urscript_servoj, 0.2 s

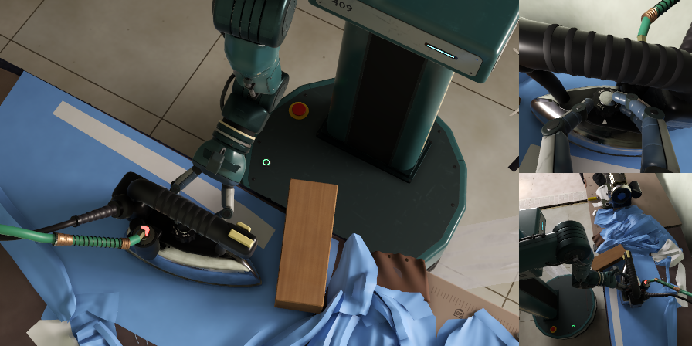R joints 86 -95 83 112 10 -77 80, 481 -108 849, 89 -2 -46, 8 -98 19, 28, tips 0 -22 122, 10 15 121, -10 25 123. Torso joints 768. Camera 860 205 2045, -38 -20 -90, -49 87 2
servoj([1.4928, -1.6647, 1.4494, 1.9499, 0.1757, -1.3460, 1.4002])
rq_move(188)
set_thumb([0.000, -0.022, 0.122])
set_index([0.010, 0.015, 0.121])
set_middle([-0.010, 0.025, 0.123])
set_torso([0.768])

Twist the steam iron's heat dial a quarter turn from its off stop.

servoj([1.5380, -1.5835, 1.4503, 1.9348, -0.0527, -1.3429, 1.3407])
rq_move(224)
set_thumb([0.000, -0.015, 0.120])
set_index([0.010, 0.016, 0.121])
set_middle([-0.010, 0.015, 0.121])
